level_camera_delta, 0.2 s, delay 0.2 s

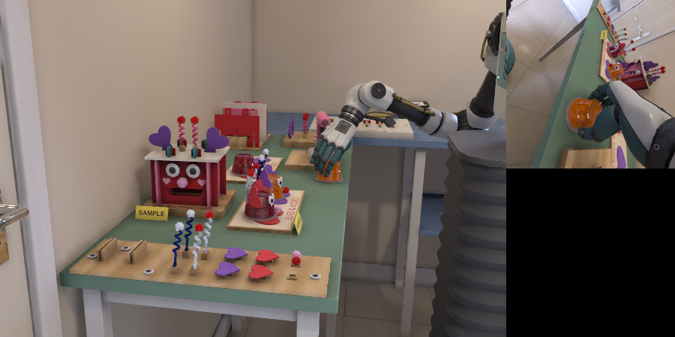R 215 403 1464, -30 94 15, -45 0 -89, 56, tips 15 10 124, 21 83 126, 3 80 125, -13 75 122, -28 90 109. Base. Camera 434, 0 27 96, 100 0 0

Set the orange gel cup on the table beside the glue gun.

R500500500500500500507t500495500i500504500m500504500r500505500l500504498 B500500500
